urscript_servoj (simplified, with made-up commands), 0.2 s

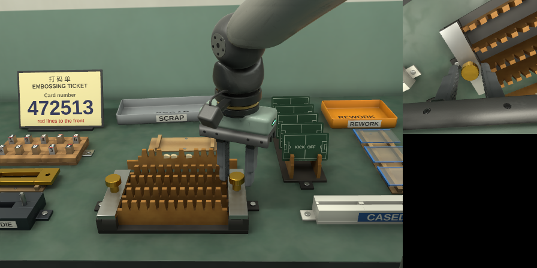R joints -33 6 4 119 0 55 -120, 354 235 867, 0 0 -100, 38 92 0, 33. Torso joints 342. Camera -205 260 1239, 88 5 -47, 4 -100 -3
servoj([-0.5799, 0.1009, 0.0649, 2.0821, -0.0054, 0.9574, -2.0999])
rq_move(180)
set_torso([0.342])

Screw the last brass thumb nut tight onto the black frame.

servoj([-0.5629, 0.1012, 0.0826, 2.0819, -0.0076, 0.9573, -2.3177])
